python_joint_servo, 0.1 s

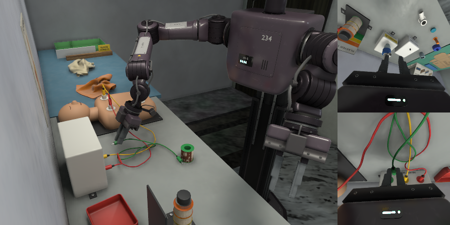R joints 86 52 -103 98 -58 -29 142, 580 -269 872, 46 -12 -88, 21 98 -2, 13. L joints 104 64 -90 105 -84 -16 146, 563 338 1060, 48 14 -87, -29 96 0, 27. Torso joints 725. Base. Camera 994 456 1448, -60 -64 -49, -73 68 1
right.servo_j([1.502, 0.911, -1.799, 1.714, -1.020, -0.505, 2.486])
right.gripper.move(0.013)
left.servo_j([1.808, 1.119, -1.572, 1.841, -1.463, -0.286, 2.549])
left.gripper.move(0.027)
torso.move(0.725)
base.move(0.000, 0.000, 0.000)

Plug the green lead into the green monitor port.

right.servo_j([1.472, 0.898, -1.793, 1.618, -0.957, -0.511, 2.468])
right.gripper.move(0.000)
